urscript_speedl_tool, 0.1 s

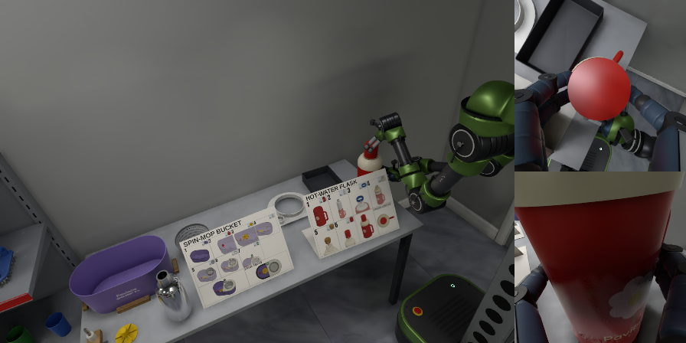R 452 1088 1324, -96 9 26, 26 0 97, 108, tips 0 -62 146, 12 63 147, -12 63 147. L 448 907 1323, -33 87 36, 73 0 68, 56, tips 0 36 145, 12 -37 146, -12 -37 146. Base. Camera 1205, -8 60 80, 99 14 0

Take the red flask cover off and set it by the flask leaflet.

speedl(in_tool([0.000, 0.000, 0.000, 0.00, 0.00, 0.00]), a=5) # right
rq_move(67) # right
set_thumb([0.000, 0.000, 0.000]) # right
set_index([0.000, 0.000, 0.000]) # right
set_middle([0.000, 0.000, 0.000]) # right
speedl(in_tool([0.000, 0.000, 0.000, 0.00, 0.00, 0.00]), a=5) # left
rq_move(171) # left
set_thumb([0.000, 0.000, 0.000]) # left
set_index([0.000, 0.000, 0.000]) # left
set_middle([0.000, 0.000, 0.000]) # left
set_base([0.000, 0.000, 0.00])
